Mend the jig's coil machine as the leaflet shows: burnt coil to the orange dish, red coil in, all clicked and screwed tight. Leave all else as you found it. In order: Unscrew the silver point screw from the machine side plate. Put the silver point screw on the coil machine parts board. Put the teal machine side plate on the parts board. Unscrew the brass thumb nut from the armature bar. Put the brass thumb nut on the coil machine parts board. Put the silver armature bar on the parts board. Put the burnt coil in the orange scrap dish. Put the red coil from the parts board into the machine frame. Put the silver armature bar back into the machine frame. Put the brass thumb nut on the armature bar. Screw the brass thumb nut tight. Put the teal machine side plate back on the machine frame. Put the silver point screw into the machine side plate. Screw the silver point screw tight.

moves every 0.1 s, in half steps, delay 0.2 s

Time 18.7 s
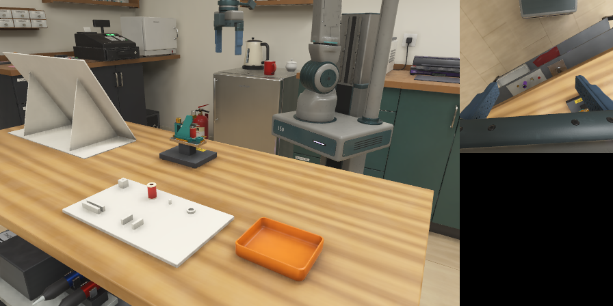C521 R498522544500600500555500416110e582448567

hold
B504500504
B514500516
B528501533
B542502549
R499502496 B552503559
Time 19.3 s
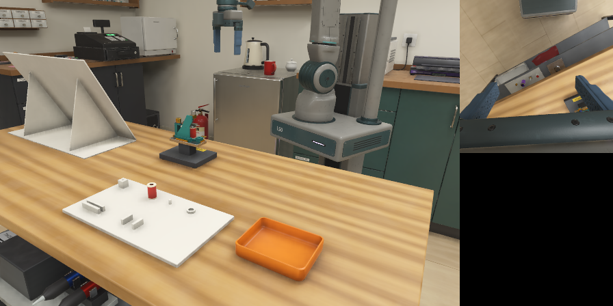C521 R495522537499600499558500419110e578448564

B559503566
R500500497 B562504569
B562504569
B557504564
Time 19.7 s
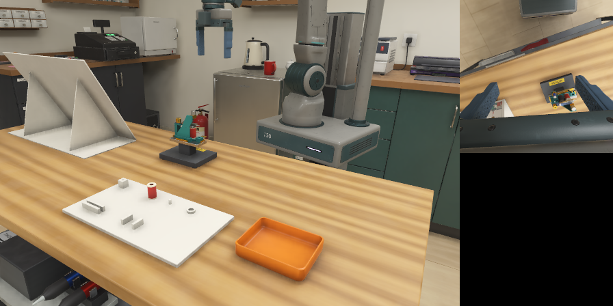C521 R486522508500600500571500429110e566448551

B549503554
B538502542
B526501527
B512501511
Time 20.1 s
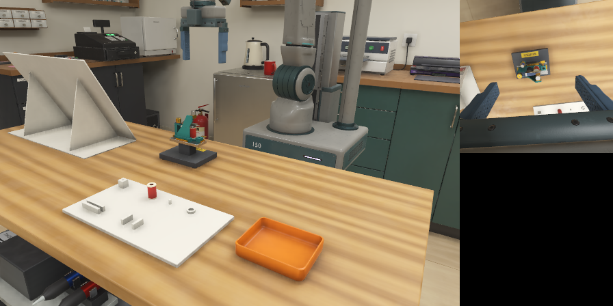C521 R482522472500600500583500445110e550448527

R500498504
hold
hold
hold
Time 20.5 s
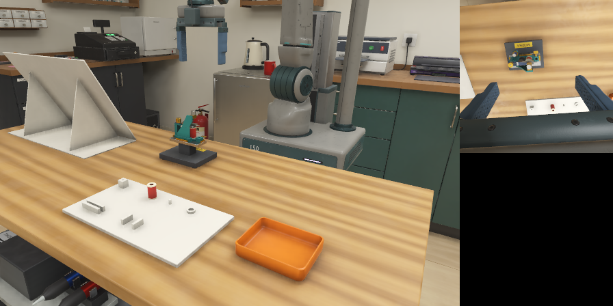C521 R482522468500600500584500446110e548448524

hold
hold
R500502500500512500460 B500500500
R497506499500528500460
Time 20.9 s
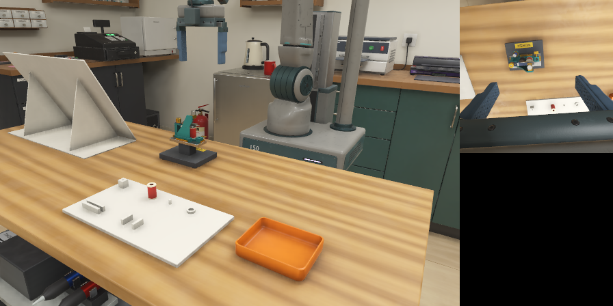C521 R482522468500600500584500446110e549448524

R496514500500554500460
R493522499500576500460
R493528499500590500473
R494532501500598500500
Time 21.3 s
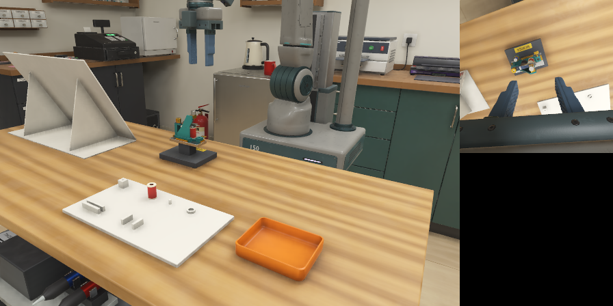C521 R481524468500600500565500424037e548448523

R491532500500602500500
R491534500500602500500
R493534499500602500500
R494534501500602500500
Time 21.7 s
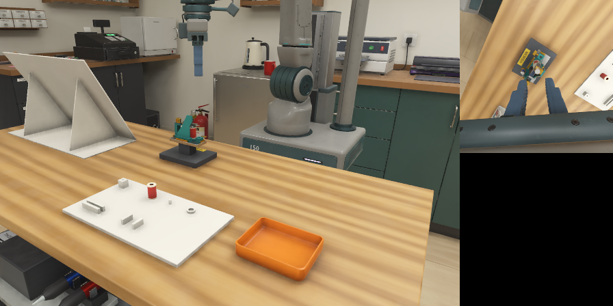C521 R479531468500600500499500400025e546448521

R494534501500602500500
R491536500501604502500
R491534500499604503500
R493534499498602501500
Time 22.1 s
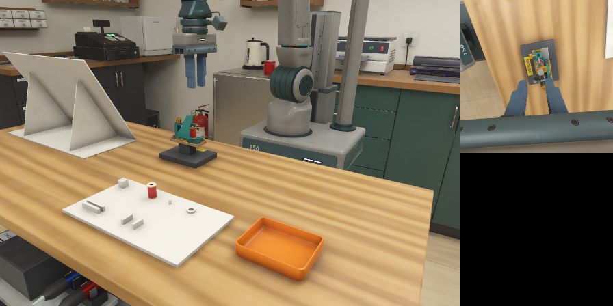C521 R478538468500600500430500428025e543448519

R493534499500594500500
R493532499500584500500
R496524500500560500500
R498514501500536500500
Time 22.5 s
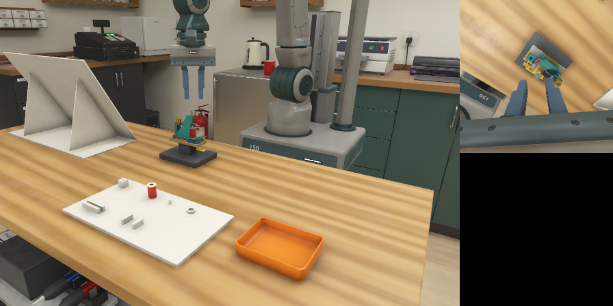C521 R476546468500600500400500492025e540449516

R500506500501518502500
hold
R500500500498502501500
hold
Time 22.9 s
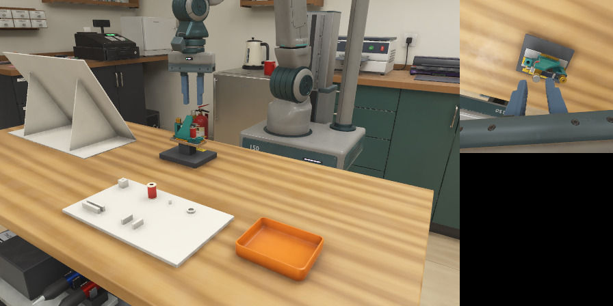C521 R476549468499600500401499517025e538449515

R498500501500500500500
R500498500
R500502500
R500512500
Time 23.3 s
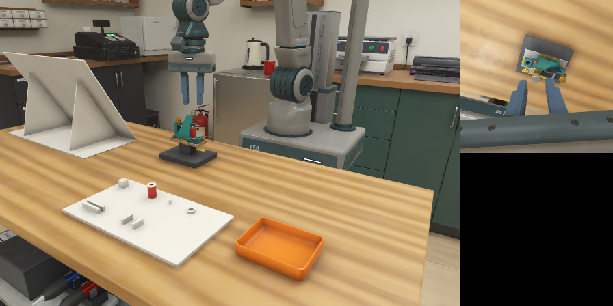C521 R475549468499600500402499518025e538449515

R500524500
R500528500
R500526500
R500514500
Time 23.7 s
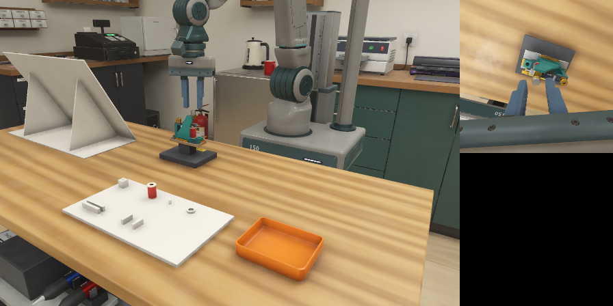C521 R475552468499600500402499518025e537449514

R500504500500500500475
hold
hold
hold
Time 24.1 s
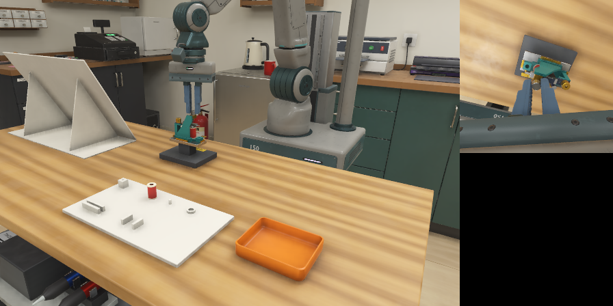C521 R475555468499600500402499518011e536450513

R500500500500492500500
R500500500500456500500
R500500500500416500500
R500500500500392500500
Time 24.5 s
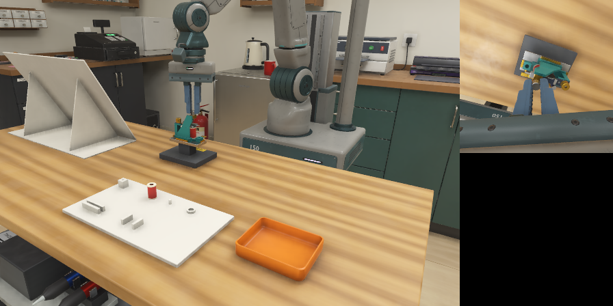C521 R475555468499600500401499512010e536450513

R500500500500384500500
R500500500502380499500
R500500500502378499500
R500500500500378500500
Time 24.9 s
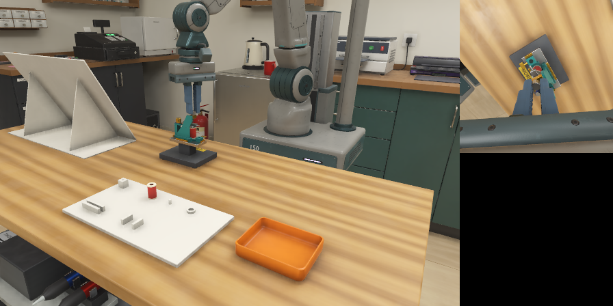C521 R475555468499600500422499438010e535450513

R500500500499380498500
R500500500500380500500
R500500500500380500500
R500500500500378500500
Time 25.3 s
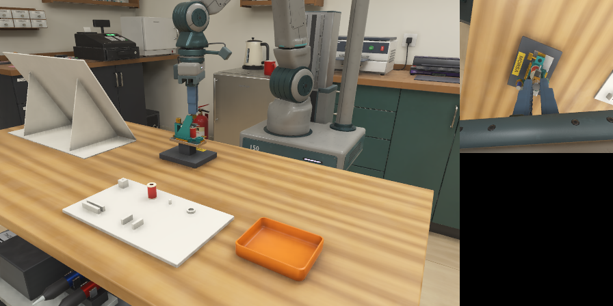C521 R475555468500600500500500400010e535450514

R500500500502378499500
R500500500500380500500
R500500500500380500500
R500500500500378500500
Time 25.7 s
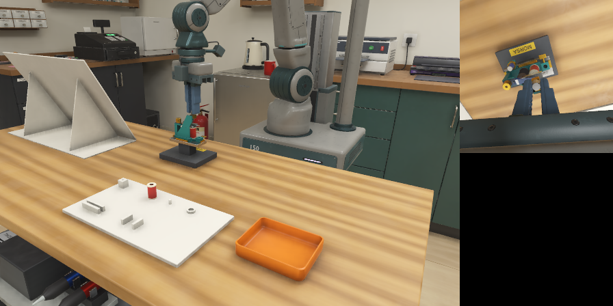C521 R475555468500600500578500437011e535450514

R500500500500378500500
R500500500500380500500
R500500500500380500500
R500500500500378500500
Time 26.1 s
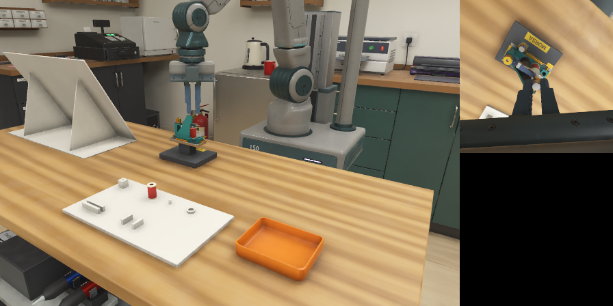C521 R475555468500600500598500521011e534450514

R500500500500380500500
R500500500500386500500
R500500500500398500500
R500500500500436500500
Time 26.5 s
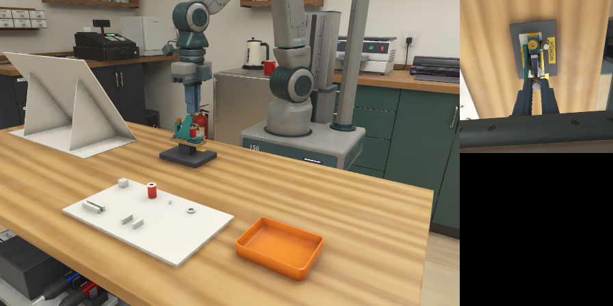C521 R475555468500600500545500589011e534450515

hold
hold
hold
R498500501500500500512
